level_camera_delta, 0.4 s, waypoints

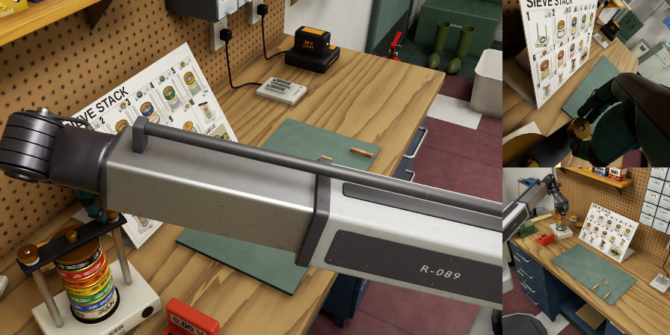R -228 550 565, 0 100 0, 40 0 91, 27, tips 13 24 122, 23 67 123, 6 66 122, -8 29 69, -17 30 60. Base. Camera 794, 0 64 77, 100 0 0

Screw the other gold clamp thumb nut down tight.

R500500500499401500503t501499499i500501500m500503500r500500500l500500500 B500501500
